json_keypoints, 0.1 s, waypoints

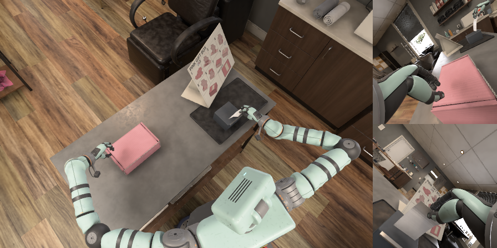R 504 -322 185, 64 19 -75, 72 21 67, 0, tips 13 35 104, 19 43 105, 3 44 105. L 580 364 141, 6 -39 -92, -69 65 -32, 13, tips 13 -26 104, 18 -53 105, 4 -52 105. Base. Camera 67 247 1252, 41 -23 -89, -41 -91 4
{"right": {"points": [427.8, -344.4, 274.8, 497.2, -324.1, 178.6, 511.6, -319.9, 191.9], "thumb": [12.9, 35.1, 104.1], "index": [18.9, 42.7, 105.3], "middle": [3.0, 44.5, 104.9]}, "left": {"points": [572.5, 411.3, 251.2, 568.5, 374.8, 135.7, 591.5, 353.2, 146.5], "thumb": [12.5, -26.5, 104.4], "index": [17.7, -52.6, 105.2], "middle": [3.8, -52.1, 104.9]}, "base": [0.0, 0.0, 0.000]}

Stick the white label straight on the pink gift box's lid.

{"right": {"points": [436.7, -308.2, 293.9, 505.8, -287.0, 197.5, 520.1, -282.7, 210.8], "thumb": [14.9, 51.2, 97.1], "index": [15.9, 29.7, 99.3], "middle": [4.1, 37.5, 101.9]}, "left": {"points": [572.4, 411.9, 250.8, 568.4, 375.3, 135.4, 591.5, 353.7, 146.3], "thumb": [12.6, -26.2, 104.4], "index": [17.7, -52.9, 105.3], "middle": [3.8, -52.3, 105.0]}, "base": [-0.1, -0.1, -0.001]}
